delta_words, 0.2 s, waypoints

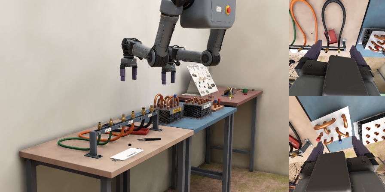R 168 328 2648, 0 100 0, 63 0 77, 94. L -93 274 2366, 0 100 0, 63 0 77, 94. Base. Camera 592, 0 16 99, 100 -1 0

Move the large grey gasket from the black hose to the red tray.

R down 10 tipaway 0 L down 9 tipaway 0 B500500500
